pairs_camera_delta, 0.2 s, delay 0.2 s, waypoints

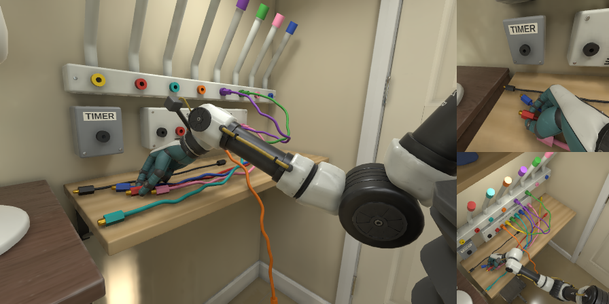R -195 81 491, -50 83 -27, -65 -14 75, 4, tips 15 33 124, 15 60 125, 6 45 63, -10 42 56, -22 42 51. Base. Camera 979, 3 -98 -20

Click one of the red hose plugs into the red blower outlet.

position x=+1 y=-13 z=-3 rotation rx=-0.4 ry=-0.7 rz=-0.2 grip=-4 thumb thumb_x=+4 thumb_y=+31 thumb_z=-14 index index_x=+6 index_y=-29 index_z=-14 middle middle_x=+0 middle_y=+0 middle_z=+0 ring ring_x=+0 ring_y=+0 ring_z=+0 little little_x=+0 little_y=+0 little_z=+0 | base forward=+0 left=+0 turn_left=+0.0
